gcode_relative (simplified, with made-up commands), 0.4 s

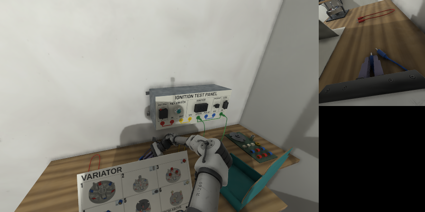R 765 53 15, -25 81 -53, 96 29 0, 12. Base. Camera 261 -6 633, 91 -6 -41, -7 -100 0

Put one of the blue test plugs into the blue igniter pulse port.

G91 G1 X-19.9 Y-8.0 Z38.1 A1.3 B0.5 C-2.7 S0.0
